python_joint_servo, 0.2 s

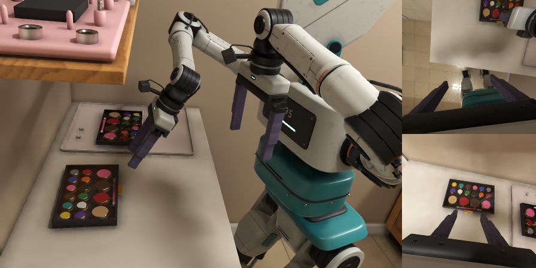R joints 119 35 -111 116 -100 77 94, 505 -154 142, 47 -11 -88, -22 -97 0, 70. L joints 126 25 -79 109 -50 101 -89, 291 64 293, 0 0 -100, 0 -100 0, 128. Torso joints 303. Base. Camera 713 643 683, -40 -78 -49, -91 40 11
right.servo_j([2.075, 0.613, -1.939, 2.020, -1.739, 1.348, 1.634])
right.gripper.move(0.070)
left.servo_j([2.200, 0.442, -1.387, 1.905, -0.871, 1.770, -1.550])
left.gripper.move(0.128)
torso.move(0.303)
base.move(0.000, 0.000, 0.000)

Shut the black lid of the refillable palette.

finish()
